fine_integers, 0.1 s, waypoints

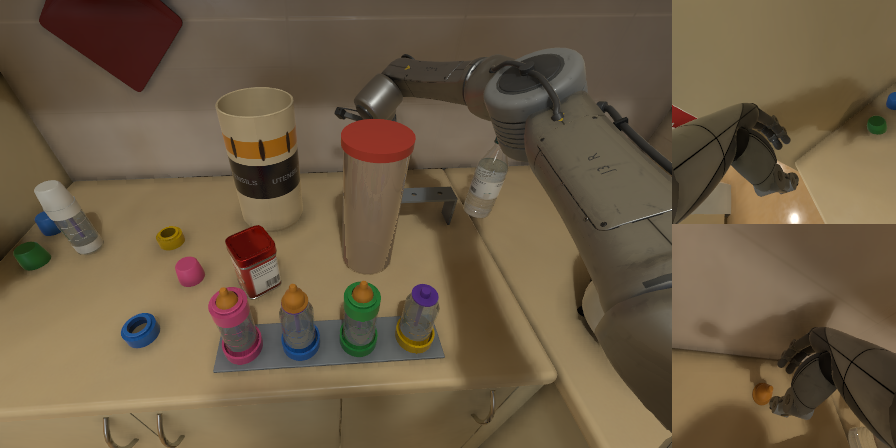R 857 -306 79, 0 0 -100, 76 -65 0, 46, tips 14 20 134, 26 82 136, 7 81 136, -11 43 71. L 509 501 283, 0 0 -100, -26 -97 0, 46, tips 13 -19 134, 26 -81 135, 7 -81 135, -11 -44 71. Base. Head -13 42. Camera 138 -17 546, 72 -17 -67, -22 -97 0
85743,-30602,7865,28497,13222,5,4555,1354,1996,13410,2605,8206,13557,669,8136,13553,-1082,4328,7125,50870,50132,28253,31140,-4131,51,4566,1348,-1945,13385,2573,-8128,13512,727,-8136,13537,-1057,-4362,7112,0,0,0,-2269,7336

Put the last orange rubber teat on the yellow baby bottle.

85743,-30602,4865,28493,13226,1,4580,1371,2000,13412,2604,8209,13555,668,8139,13550,-1084,4319,7082,50883,50120,28250,31082,-4307,44,4502,1370,-1948,13388,2573,-8169,13510,724,-8136,13465,-1054,-4364,6959,-7,0,9,-2248,7336
